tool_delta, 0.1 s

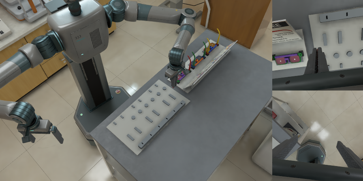R -490 1050 479, 0 100 0, -100 0 6, 128. L 152 1230 909, 1 100 -1, -69 0 -72, 4. Base. Camera 1316, -5 81 58, 100 7 0

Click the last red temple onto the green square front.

R500500500 L483439503500500500496 B500500500
